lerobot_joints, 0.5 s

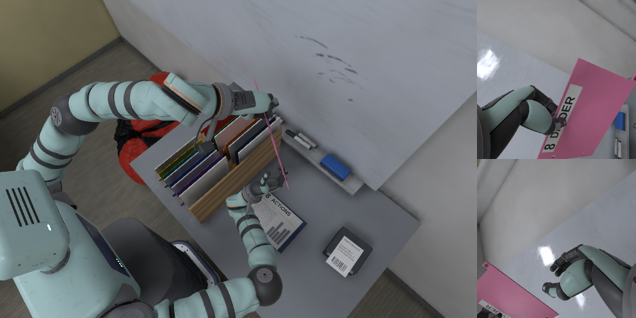R joints 75 42 -91 91 -5 -137 -28, 562 -175 1138, 15 4 99, 88 -46 -11, 22, tips 13 22 104, 18 56 105, 4 57 105. L joints 141 19 -86 46 115 -75 46, 565 -135 1371, 42 5 -91, -76 56 -32, 0, tips 12 -34 104, 16 -43 105, 3 -43 105. Torso joints 252. Base. Camera 308 -381 1872, 26 37 -89, 73 -68 -8
{"right_j1.pos": 74.8, "right_j2.pos": 41.9, "right_j3.pos": -90.9, "right_j4.pos": 91.5, "right_j5.pos": -5.4, "right_j6.pos": -137.3, "right_j7.pos": -28.2, "right_grip.pos": 27, "right_thumb_x.pos": 12.9, "right_thumb_y.pos": 21.8, "right_thumb_z.pos": 104.3, "right_index_x.pos": 18.0, "right_index_y.pos": 56.2, "right_index_z.pos": 105.4, "right_middle_x.pos": 3.7, "right_middle_y.pos": 56.8, "right_middle_z.pos": 105.2, "left_j1.pos": 141.3, "left_j2.pos": 19.5, "left_j3.pos": -86.5, "left_j4.pos": 45.9, "left_j5.pos": 115.3, "left_j6.pos": -74.9, "left_j7.pos": 45.9, "left_grip.pos": 0, "left_thumb_x.pos": 11.9, "left_thumb_y.pos": -33.5, "left_thumb_z.pos": 103.6, "left_index_x.pos": 16.0, "left_index_y.pos": -43.0, "left_index_z.pos": 104.6, "left_middle_x.pos": 3.4, "left_middle_y.pos": -43.1, "left_middle_z.pos": 104.6, "t1.pos": 251.8, "forward.pos": 0.0, "left.pos": 0.0, "turn_left.pos": 0.0}

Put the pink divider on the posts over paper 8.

{"right_j1.pos": 84.8, "right_j2.pos": 41.3, "right_j3.pos": -94.2, "right_j4.pos": 78.8, "right_j5.pos": -12.8, "right_j6.pos": -134.2, "right_j7.pos": -30.1, "right_grip.pos": 28, "right_thumb_x.pos": 13.0, "right_thumb_y.pos": 21.6, "right_thumb_z.pos": 104.3, "right_index_x.pos": 18.0, "right_index_y.pos": 56.3, "right_index_z.pos": 105.4, "right_middle_x.pos": 3.8, "right_middle_y.pos": 57.3, "right_middle_z.pos": 105.3, "left_j1.pos": 141.4, "left_j2.pos": 19.5, "left_j3.pos": -86.5, "left_j4.pos": 46.0, "left_j5.pos": 115.3, "left_j6.pos": -75.0, "left_j7.pos": 46.0, "left_grip.pos": 0, "left_thumb_x.pos": 11.9, "left_thumb_y.pos": -49.2, "left_thumb_z.pos": 96.7, "left_index_x.pos": 16.3, "left_index_y.pos": -33.6, "left_index_z.pos": 100.5, "left_middle_x.pos": 3.4, "left_middle_y.pos": -38.1, "left_middle_z.pos": 102.1, "t1.pos": 251.7, "forward.pos": 0.0, "left.pos": 0.0, "turn_left.pos": 0.0}
